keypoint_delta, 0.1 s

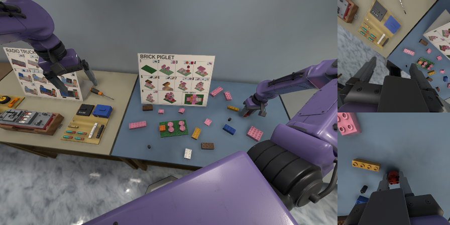R 466 668 420, 0 100 0, 100 0 3, 30. L -330 355 346, 0 100 0, 92 0 38, 94. Base. Camera 694, 0 84 54, 100 0 0

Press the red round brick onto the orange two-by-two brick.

R476466496510501497491501502 L500500500 B500500500
